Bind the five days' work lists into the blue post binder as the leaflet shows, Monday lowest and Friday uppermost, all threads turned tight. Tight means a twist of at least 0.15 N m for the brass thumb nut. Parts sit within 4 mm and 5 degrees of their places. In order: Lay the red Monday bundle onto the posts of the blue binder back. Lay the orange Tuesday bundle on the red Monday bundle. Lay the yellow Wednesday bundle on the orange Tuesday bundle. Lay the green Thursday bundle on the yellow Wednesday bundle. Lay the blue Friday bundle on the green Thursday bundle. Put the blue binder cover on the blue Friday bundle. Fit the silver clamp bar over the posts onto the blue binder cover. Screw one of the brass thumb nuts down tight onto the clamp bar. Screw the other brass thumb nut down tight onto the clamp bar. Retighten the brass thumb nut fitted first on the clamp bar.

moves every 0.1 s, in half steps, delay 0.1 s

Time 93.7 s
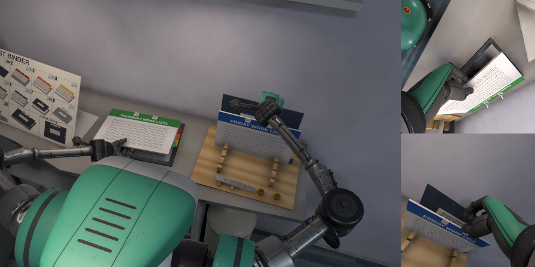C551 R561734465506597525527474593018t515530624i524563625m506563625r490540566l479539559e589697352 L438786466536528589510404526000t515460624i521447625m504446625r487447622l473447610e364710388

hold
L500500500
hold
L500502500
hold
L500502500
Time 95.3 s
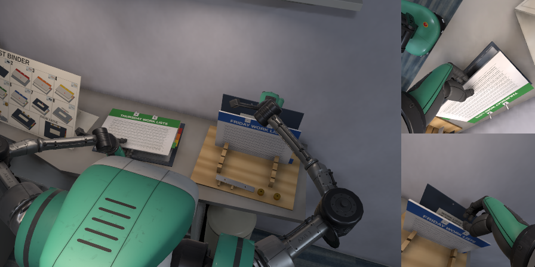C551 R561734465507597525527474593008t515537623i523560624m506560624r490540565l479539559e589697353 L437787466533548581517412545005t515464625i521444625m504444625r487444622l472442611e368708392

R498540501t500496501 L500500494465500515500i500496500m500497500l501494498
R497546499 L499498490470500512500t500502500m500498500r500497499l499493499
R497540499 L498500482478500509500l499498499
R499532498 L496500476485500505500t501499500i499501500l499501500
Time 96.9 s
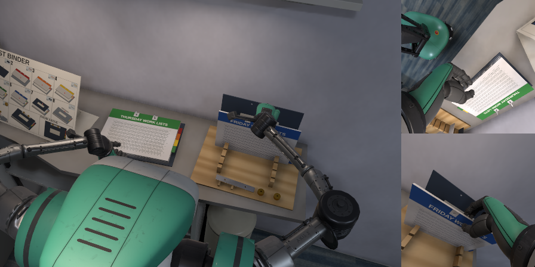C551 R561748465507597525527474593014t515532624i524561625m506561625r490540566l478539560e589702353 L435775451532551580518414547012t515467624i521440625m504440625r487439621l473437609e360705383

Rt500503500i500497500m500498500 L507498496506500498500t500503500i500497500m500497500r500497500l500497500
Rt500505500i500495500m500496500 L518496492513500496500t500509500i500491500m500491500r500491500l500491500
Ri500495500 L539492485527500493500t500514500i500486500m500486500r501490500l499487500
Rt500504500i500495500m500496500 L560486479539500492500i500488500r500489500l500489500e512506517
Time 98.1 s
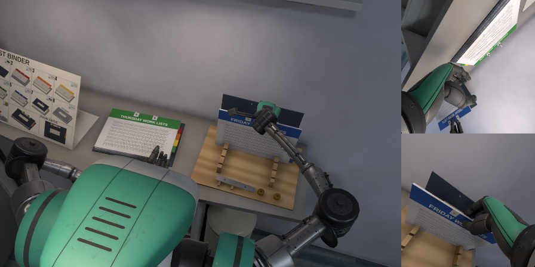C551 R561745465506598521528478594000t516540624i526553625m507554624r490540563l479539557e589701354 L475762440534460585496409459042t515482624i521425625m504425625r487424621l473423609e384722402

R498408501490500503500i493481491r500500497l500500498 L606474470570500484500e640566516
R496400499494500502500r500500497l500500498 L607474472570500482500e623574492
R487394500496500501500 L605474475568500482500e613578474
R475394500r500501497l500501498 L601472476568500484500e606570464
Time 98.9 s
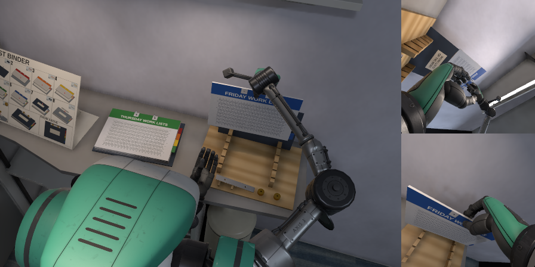C551 R551709464505599515528484595000t516540624i526553625m508554624r490541558l479540553e582686359 L514750428517404520481477404042t515482624i521425625m504425625r487424621l473423609e431748398

R411442451487502498500 L512496498508500499500
R414448435482504497500r500501499l500501499
R420452421480504496500
R424456415478504497500e470456503
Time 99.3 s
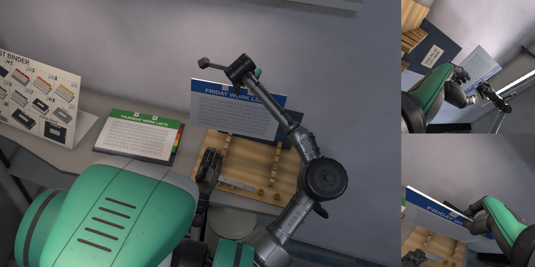C551 R532697451507600505530494595000t515540624i526552625m508554624r490542556l478542551e574677363 L516749427516402514481483403042t515482624i521425625m504425625r487424621l473423609e436750396

R432462419478504497500e469458502
R441466429480502498500e470464503
R458476448485502499500t506535480m497483490r500501500 L500500500
R473482469489502499500
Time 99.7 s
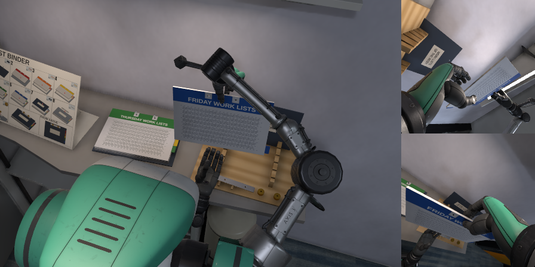C551 R520690437509599492532505595000t515540624i526552625m507554624r490542556l478542550e569670363 L516749427517402514481483403042t515482624i521425625m504425625r487424621l473423609e436751396

R487492485
hold
hold
hold
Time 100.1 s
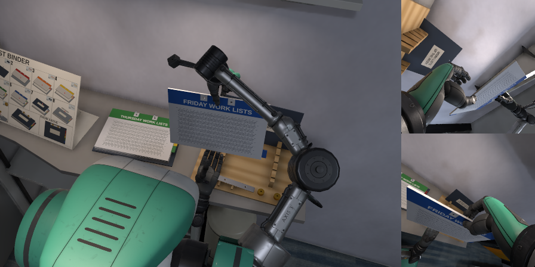C551 R519690435509599490532507594000t515540624i526552625m506554624r490543556l478542550e568669363 L516749427517402514481482403042t515482624i521425625m504425625r487424621l473423609e436751396

hold
hold
L499498498
hold
hold
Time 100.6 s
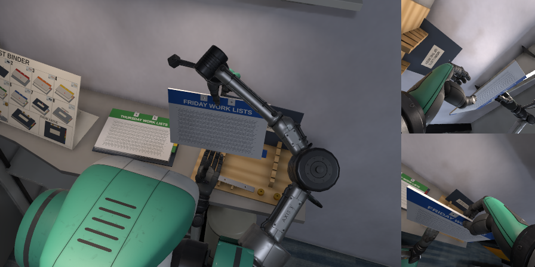C551 R519690435509599490532507594000t515540624i526552625m506554624r490543556l478542550e568669363 L516749427517402514481482403042t515482624i521425625m504425625r487424621l473423609e436750396

hold
L489480499501494504500t500494500i500505500m500505500r500505500l500504500e480500504
L481460500501488508500e463500508
L480444504501488508500t500495500i500505500m500505500r500505500l500504500e459492515
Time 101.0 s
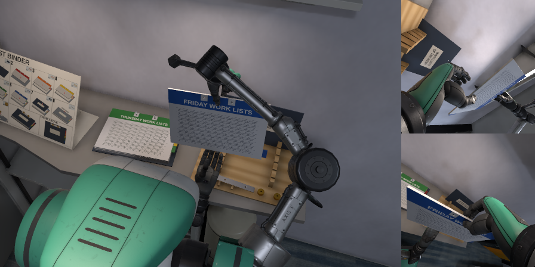C551 R519690435509599490532507594000t515540624i526552625m506554624r490543556l478542550e568669363 L515747427518403515484482403036t515479624i521427625m504428625r487426621l473425609e435751396

L485442505499492504500t500496500i500505500m500505500r500505500l500504500
L491448505t500496500i500505500m500505500r500505500l500504500
Rt507535480i493481490 L497462503t500496500i500505500m500505500r500505500l500505500
L499480503t500496500i500505500m500505500r500505500l500505500
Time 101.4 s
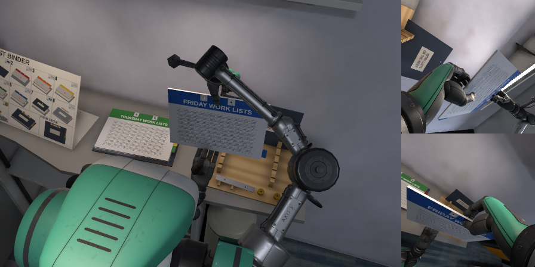C551 R519690435509599490532507594000t515540624i526552625m506554624r490543556l478542550e568669363 L513736428520403516489481402025t515474624i521434625m504434625r487433621l473430609e428748399

Lt500496500i500505500m500505500r500505500l500505500
Lt500496500i500506500m500505500r500505500l500505500
Lt500496500i500506500m500505500r500505500l500505500
Lt500496500i500506500m500505500r500505500l500506500
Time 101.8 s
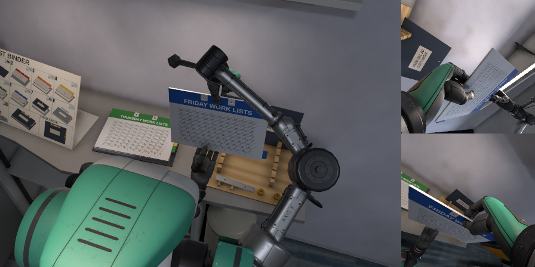C551 R519690435509599490532507594000t515540624i524553625m506554624r490543556l478542550e568669363 L513735428520403516489481402014t515469624i521440626m504440625r487439622l473436609e427747400

Lt500495500i500506500m500505500r500505500l500506500
Lt500495500i500507500m500505500r500505500l500506500
Lt500495500m500505500r500505500l500506500
Lt500499500i500504499m500501500r500506500l500506500
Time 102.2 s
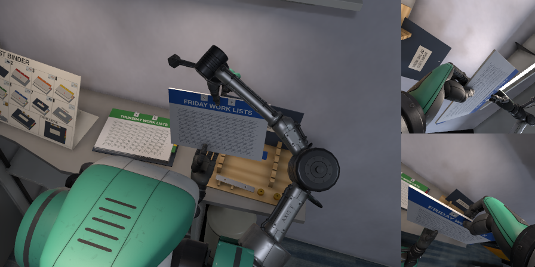C551 R519690435509599490532507594000t515540624i524552625m506554624r490543556l478542550e568669363 L513735428520403516489481402003t515464625i521446627m504447626r487446622l473445610e427747400

Lt501485494i500510495m500503498r500506500l500506500
Lt503471486i499517492m501506496
Lt505462479i498521489m501508495
Lt504465481i496522489r501506497
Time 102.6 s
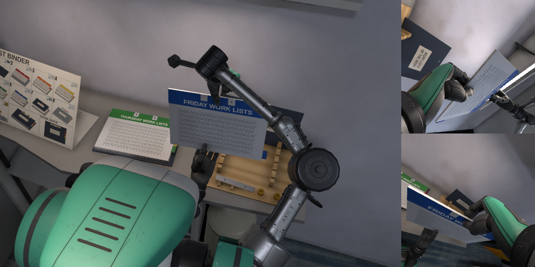C551 R519690435509599490532507594000t515540624i524552625m506554624r490543556l478542550e568669364 L513735428520403516489481402000t517461624i524447626m504448624r487450622l473450610e427747400

Lt503465481i495524488m500509495r502507497
hold
hold
Rt506528487i496485493m499488493
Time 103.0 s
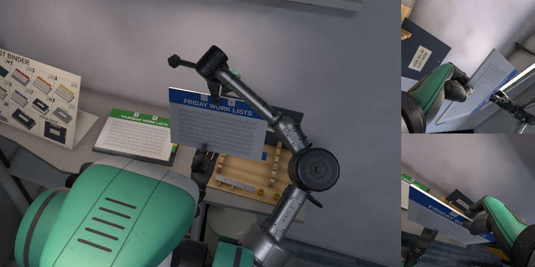C551 R519690435509599490532507594000t515540624i524553625m506554624r490543556l478542550e568669363 L513735428520403516489481402000t516461624i521446626m503449624r488452622l473451610e427747400

Rt502510497i498495498m500496498
Rt500499500i499500500m500501500
Ri499501500
Rt499499500i500502500m500502500
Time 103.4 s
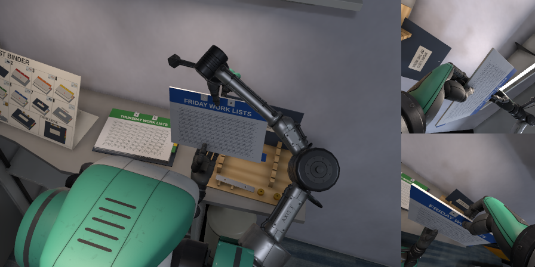C551 R519690435509599490532507594003t516537624i525554626m506555625r490543556l478542550e568669363 L513735428520403516489481402000t516461624i521446626m503449624r488452622l473451610e427747400

Rt500499500i500502500m500502500
R499500498t500495499i500507499m500506500r500499501l500499501
Rt500494500i499508500m500507501r500498504l501497503
Rr500499503l500499504
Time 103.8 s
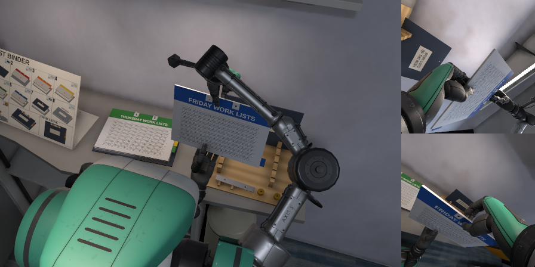C551 R519690435509599490532507594013t515533624i525560625m506561625r490542558l478541552e568669363 L513735428520403516489481402000t517461624i521446626m503450623r488453621l473451610e427748400

R500500500m501502500r500499507l501498504 Lt502465481i498526487m502507497r500503498
Rr500499505l501499505
Rr500499505
Rl500501503 L500498500
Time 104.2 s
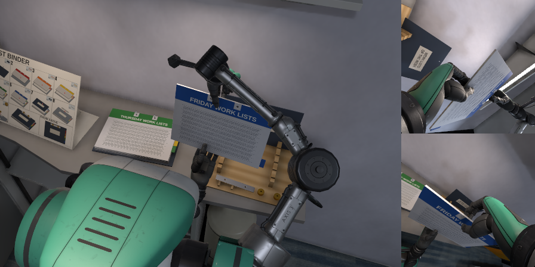C551 R519690435509599490532507594018t515530624i524563626m507563625r490540564l479539558e568669363 L513735428520403516489481402000t516461624i521446626m505449624r488453621l473451610e427747400

R500494500l500500501 L500502500
R498488501r500500501l500500501 L496508499
R499480503 L481516506494500502500
R499478503 L461522515488500502500
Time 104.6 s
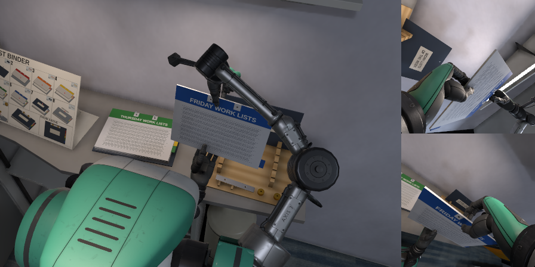C551 R519688435509599490532507594018t515530624i524563626m507563625r490540566l479539559e567669364 L512736428521403516489481402000t516461624i521446626m505449624r488453621l473451610e427748400

R499480503 L433526528480500504500
R496486501 L411524537474500504500e408488507
R498492501 L393522545470500505500e390476504
R498498501 L388520549468500506500e384468497
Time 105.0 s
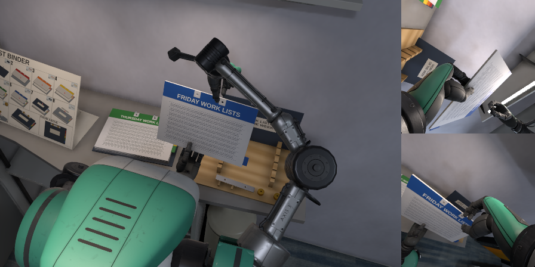C551 R519685436509599489532507594018t515530624i524563626m507563625r490540566l479539559e566667364 L495743436525409533490463407000t516461624i521446626m505449624r488453621l473451610e409746400

R496506508500498500500 L384520552466500507500e381460488
R490518520503496501500 L384520552466500505500e384454479
R482536542505492503500 L384518552466500505500e388446471
R473552561507490502500 L386518551466502505500e394442465
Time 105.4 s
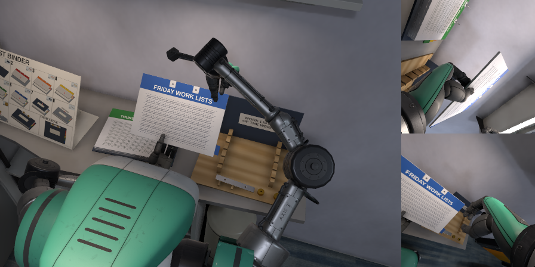C551 R517688440508599491530506595018t515530624i524563626m507563625r490540566l479539559e565669366 L472747447529421554492442419000t516462624i521447626m505449624r488453621l473451610e385737396

R468566577509486503500 L389522553466502507500e402440458
R463576588511484503500 L394524549465500507500e413440452
R464582589512484505500 L407528543459500509500
R464588585512484505500 L423538535454500508500
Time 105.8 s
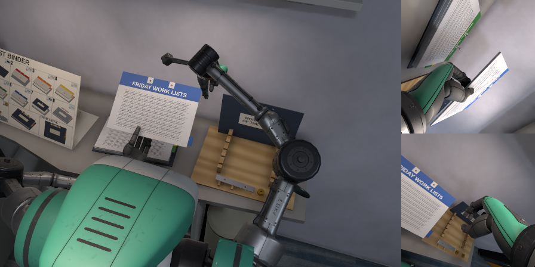C551 R509703457507600498520501598018t515530624i524564626m507563625r490540566l479539559e559676373 L451754458533439572495422437000t516462624i521447626m505449624r488453621l473451610e367725387

R468594577514482506500 L440548528449500510500
R472598570514482506500e487552525 L453552524447500511500
R478594555514482506500e495548518 L462550519449502510500
R482580542512486505500e498542513 L468542517456502508500e490482489
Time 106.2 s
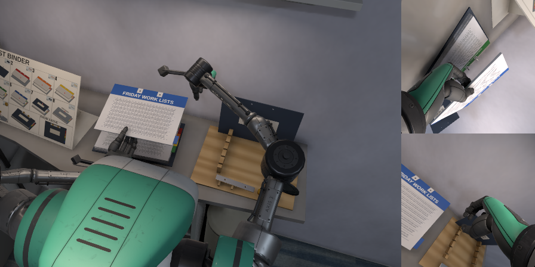C551 R503722471503600506508494599018t515530624i524564626m507563625r490540566l479539559e556686379 L441765463536471589502405469000t516462624i521447626m505449624r488453621l473451610e360717381

R490554526509490503500e501530508 L476530512466500507500e492480494
R495532516505494503500 L485520507478500503500
R498510507 L492506502490500501500
L497504499
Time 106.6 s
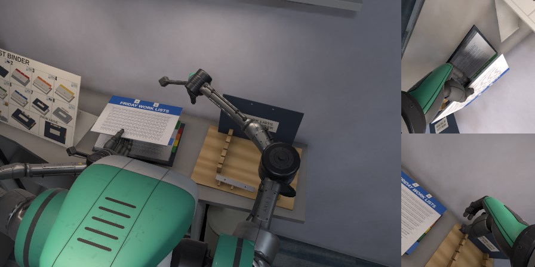C551 R502730475501600510503490599018t515530624i524564626m507563625r490540566l479539559e556690380 L437771465537489592505401486000t516462624i521447626m505449624r487452621l473451610e359714380

hold
Lt502464481m499507497
hold
hold
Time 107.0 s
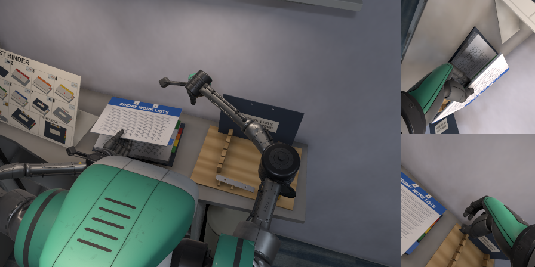C551 R502730475501599510503490599018t515530624i524564626m507563625r490540566l479539559e556691380 L437771465537489592505401486000t516462624i521447626m504449624r487452621l473451610e359715380

hold
L502496499
hold
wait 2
L500504500
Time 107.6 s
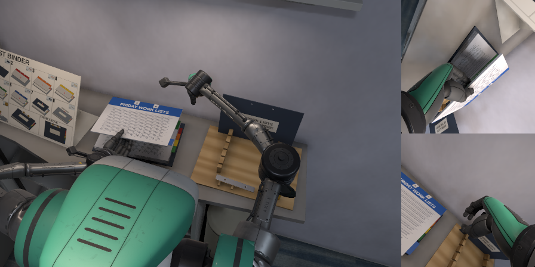C551 R502730475501599510503490599018t515530624i524564626m507563625r490540566l479539559e556691380 L437771465537489592505401486000t515462624i521447626m503449624r487452621l473451610e359715380

L501510502501500502500
L499518503499498503500
L499522504497496505500
L499526504496496506500
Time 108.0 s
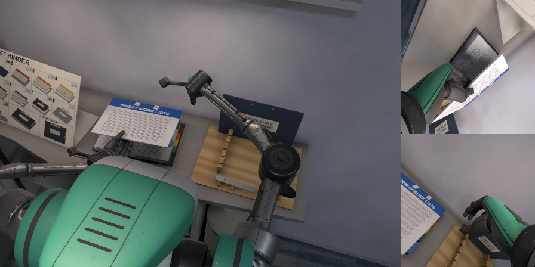C551 R502730475501599510503490599018t515530624i524564626m507563625r490540566l479539559e556691380 L437774466536491593507401488000t515462624i521447626m503449624r487452621l473451610e360716382

L501526504497498505500
L499520504497498503500
L499514503499498503500
hold
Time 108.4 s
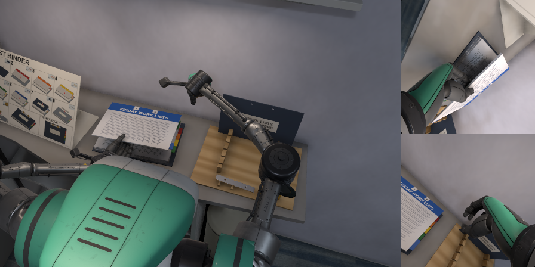C551 R502730475501599510503490599018t515530624i524564626m507563625r490540566l479539559e556691380 L437779467535495593511401490000t515462624i521447626m503449624r487452621l473451610e362717384

hold
L500498500
hold
hold
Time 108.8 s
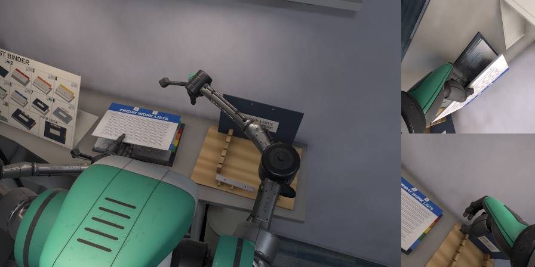C551 R502730475501599510503490599018t515530624i524564626m507563625r490540566l479539559e556691380 L437780467535495594511401490000t515462624i521447626m503449624r487452621l473451610e362717384

L500502500
L498506501501498497500
L497508499
L500506500
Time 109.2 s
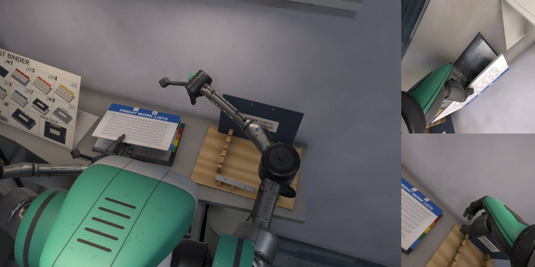C551 R502730475501599510503490599018t515530624i524564626m507563625r490540566l479539559e556691380 L437781467534495594510401490000t515462624i521447626m503449624r487452621l473451610e363718384

L504504499498500501500
L506502500496500501500
L503498501496500499500
L499498503496500499500
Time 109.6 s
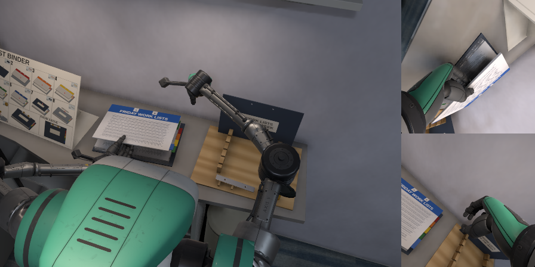C551 R502730475501599510503490599018t515530624i524564626m507563625r490540566l479539559e556691380 L437782467534497594511401493000t515462624i521447626m503449624r487452621l473451610e363718385

L492498502
L494498502498500501500
L497498499498500501500
L503496497496500501500
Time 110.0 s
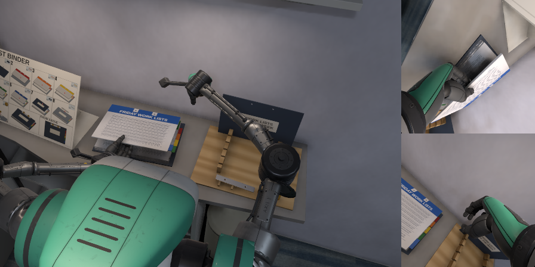C551 R502730475501599510503490599018t515530624i524564626m507563625r490540566l479539559e556691380 L436782467534499594511401495000t515462624i521447626m503449624r487452621l473451610e363717384

L504498499t502464480m501506497r501503499
L503498501
hold
hold
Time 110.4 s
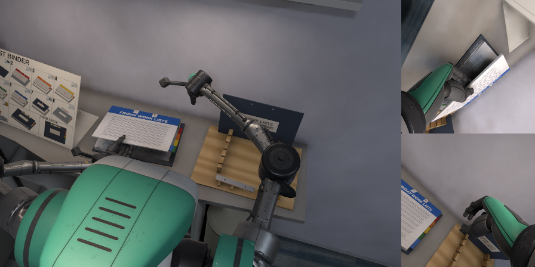C551 R502730475501599510503490599018t515530624i524564626m507563625r490540566l479539559e556691380 L437782467534501594512401497000t515462624i521447626m504449624r488452622l473451610e363717385

hold
R520500502502502499500 L501500502492500501500
R545502504504504499500 L501502502482500504500
R585502509506510500500 L503504501477500505500
R613504512508514499500 L502506499477500505500
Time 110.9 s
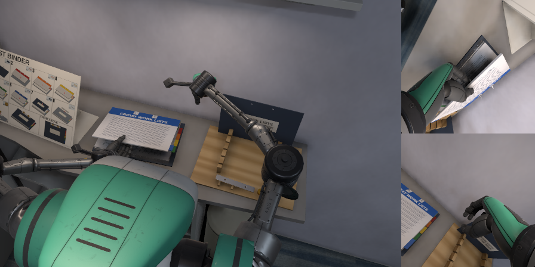C551 R509730476501599512506488599018t515530624i524564626m507563625r490540566l479539559e560692378 L437783467534511593514401507000t515462624i521447626m504449624r488452622l473451610e363715386

R635504515510516499500e557506469 L501506497478500503500
R638504517510514499500e554504466 L499504498480500502500t502465481r501505497
R640504516510516499500 L500504500482500504500
R638506517510516497500 L500504500487500504500
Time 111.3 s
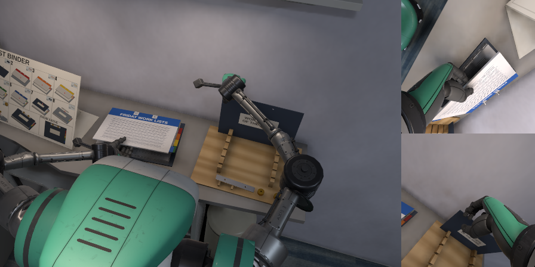C551 R537731480503598519516481597018t515530624i524564626m507563625r490540566l479539559e571693371 L437784467534525591516404521000t515461624i521447626m504448625r487450622l473450610e364713387

R635506515510516497500 Ll501502499
R627502516510514499500
R600502512508512499500e520506483 L500498500
R568502508504508499500
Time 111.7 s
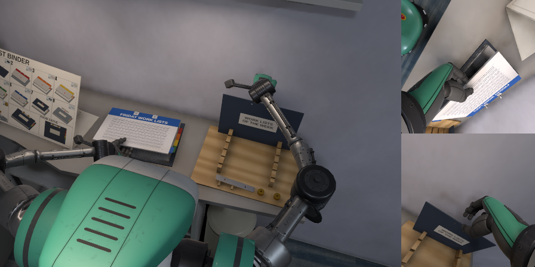C551 R562732484506597524526475593018t515530624i524564626m507563625r490540566l479539559e577696367 L437785467534528590518404523000t515461624i521447626m504448625r487450622l472450609e365713388

R533500504 L500498500497500499500
R511498501502502499500
hold
hold
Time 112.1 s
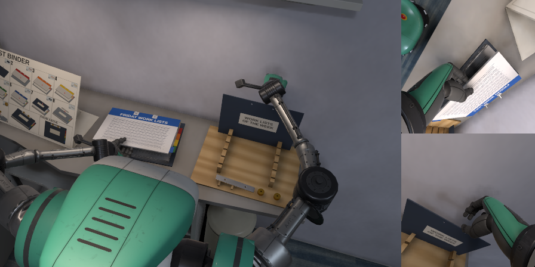C551 R566732484507596525527474593018t515530624i524564626m507563625r490540566l479539559e578696366 L437785467534529590518405524000t515461624i521447626m504448625r487450622l472450609e365713388

hold
R500500500
Lt504466482
R501500502 L500502500
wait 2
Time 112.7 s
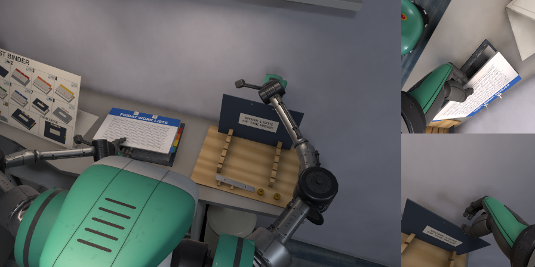C551 R566732484507596525527474593018t515530624i524564626m507563625r490540566l479539559e578696366 L437785467534529590518405524000t515461624i521447626m504448625r487450622l472450610e365713388

hold
Rt500502500i500498500m500499501 L498500501494498500500t502473488i499519491m501505498r501505497
Rt500506499i500497499m500498500r500500499 L500498500484496501500t500491497i500507498m500502499r500502499l500501500
Rt500502500i500498500m500499500r499500500 L500498500473496502500t500501500i500499500m500499500r500499500l500499500
R500502500r499500500 L500496500467496502500t500501500i500499500r500499500l500499500
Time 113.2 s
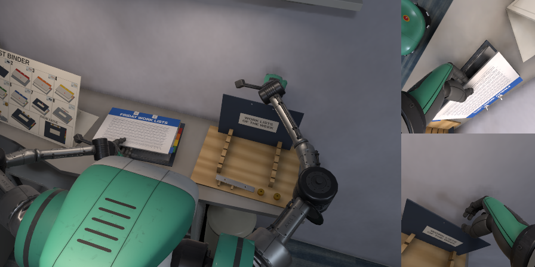C551 R566732484507596525527474593013t515534624i524561625m507562625r490540566l479539559e578696367 L437785467532535588518406530000t515463624i521447626m504448625r487449622l472449610e366712389

R500508500504500499500r500500501 L500498500463496503500t500501500i500498500m500498500r500498500l500498500
R499520498508500498500t500499500 L502498499464496505500t501501500i500497500m500497500r500498500l500498500
R499534498513500496500 L501500496463498508500t501503499i500493500m500494500r500493500l501497499e528486529
R499546498515500495500 L499500492465500509500t501503499r501492499l500491499
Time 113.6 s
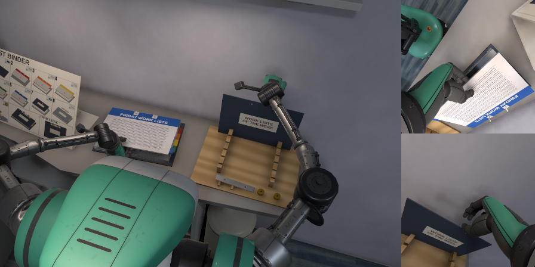C551 R566735484509595529527470592014t515533624i524561626m507562625r490540566l479539559e579698365 L437786466529556578520417552007t514466624i520444626m504445625r487446622l472444611e370710394

R499544498513500496500 L497500484473500509500m500496500l501492498
R499538496 L497500478481500506500t500500501i501499499
R497528499 L494498475489500504500t500498501l500499499
R497524499 L493496473l500501500
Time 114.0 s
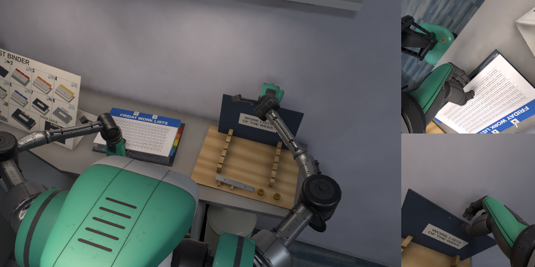C551 R566742485511593535526463589014t515533624i524561626m507562625r490540567l479539559e581702364 L436787463526569568524428565014t515469624i521439626m504439625r488438622l473436609e372709396

R500516500 L492484469506500498500i500501500
R499510498 L493470466517500494500
L491458467527500491500
R499500498 L491452467530500488500
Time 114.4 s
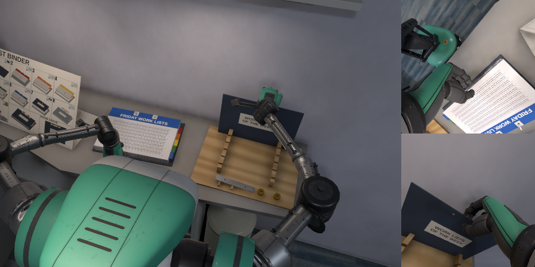C551 R566746484510593535526463589014t515533624i524561626m507562625r490540567l479539559e581704364 L435783456527565571523424561012t515467625i521439625m504440625r488439621l473437609e365708389

L495458472526500490500
L497468478520500491500
L499484490
L499494496
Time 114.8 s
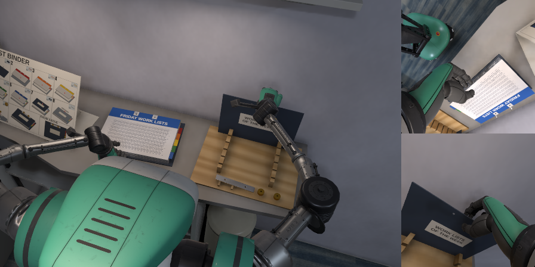C551 R566746484511593535526463589014t515533624i524561626m507562625r490540567l479539559e581704364 L434774452531550581517414547012t515467625i521440625m504440625r488439621l473437609e359707381

hold
hold
hold
Rt500505500i500494500m500495500 L508498498506500498500t500506500i500495500m500495500r500495500l500495500
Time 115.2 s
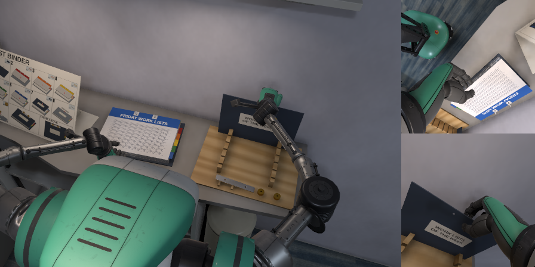C551 R566746484511593535526463589014t515533624i524561626m507562625r490540567l479539559e581704364 L434774452531550581517414547012t515467625i521440625m504440625r488439621l473437609e359707381

L521496493516500497500t500511500i500489500m500489500r500490500l500489500
Ri500494500m500495500 L543492484530500495500t500514500i500486500m500486500r500487500l500488500
Rt500504500i500494500m500495500 L564488477543500490500l500490500
Rt500504500i500495500m500495500 L587484470556500486500r500495500
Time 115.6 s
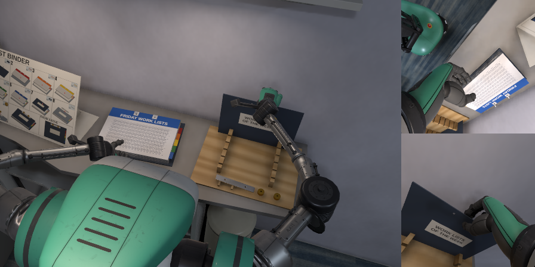C551 R566746484511593535526463589003t515537624i524555626m507556625r490540567l479539559e581704364 L441772450532533589514406530039t515480625i521426625m504426625r488426622l473424609e360709383

Rt500499500i500497499m500495500 L600482466564502484500e546538552
Rt501514495i497491496m499495497r500500498l500500499 L610478465570502482500e570556568
R503496501498500501500t504529486i496485493m499490493r500500497l501500498 L611478466572502481500e590570572
R503484503490500503500t506539479i495482491m498485490r500500497l501500497 L611478466572502481500
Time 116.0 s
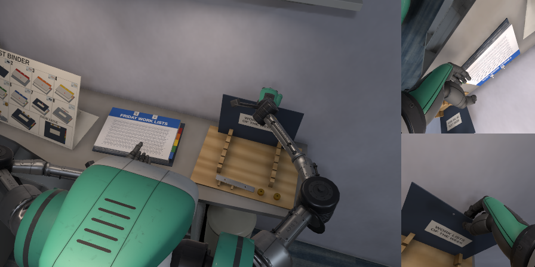C551 R566746484511593535526464589000t515538624i524551625m507552625r490540565l479539558e581704364 L462767444534487593503401485042t515482625i521425625m504425625r488424621l473422609e373719395

R501466504481500506500r500500497e481470519 L612478468572502481500
R499442504475498508500t505536480i494482491r500500497l501500497e472458524 L610478469572502481500
R499424503475498508500i495481491m497484490r500500497 L610480469572500481500
R496404501481498506500r500500497l500500498 L610478471572500483500
